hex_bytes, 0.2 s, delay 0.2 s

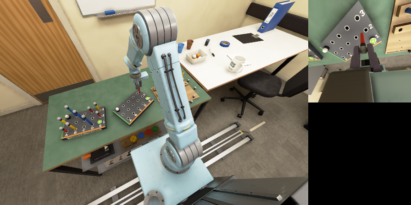R -113 553 532, 0 100 1, 90 0 43, 17. Camera 698, 0 81 58, 100 0 0

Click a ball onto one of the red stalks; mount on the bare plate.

82B75289B800800800FED
